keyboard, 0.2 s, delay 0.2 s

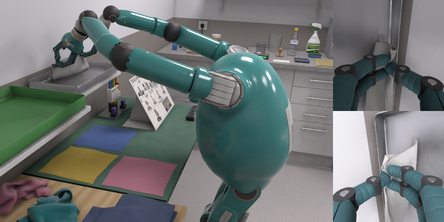R -375 348 1613, -61 77 18, 74 64 -22, 0, tips 0 -6 142, 12 6 144, -12 4 144. L -434 355 1436, -60 78 19, -74 -63 22, 0, tips 0 4 142, 12 -6 144, -12 -6 144. Base. Camera 776, 1 36 93, 100 -3 0

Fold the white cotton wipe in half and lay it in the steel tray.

R> d9 f11 s3 k1 l3 L> d10 f12 s4 k1 l4
